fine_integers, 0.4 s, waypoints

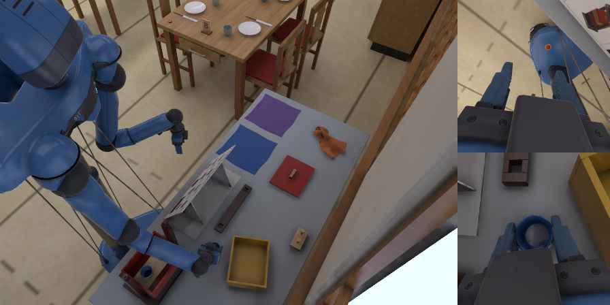R 479 -164 39, 18 61 -77, 96 -29 0, 50. L 267 290 191, 0 0 -100, 1 -100 0, 60. Base. Camera 583 -676 1531, -4 58 -82, 100 7 0
47886,-16356,3852,-21054,-15680,-7537,4983,26713,29023,19056,31401,102,-60,5999,0,0,0

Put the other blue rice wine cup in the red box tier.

47907,-16363,5022,-21042,-15678,-7561,4674,26712,29025,19056,31401,102,-58,5999,7,5,2
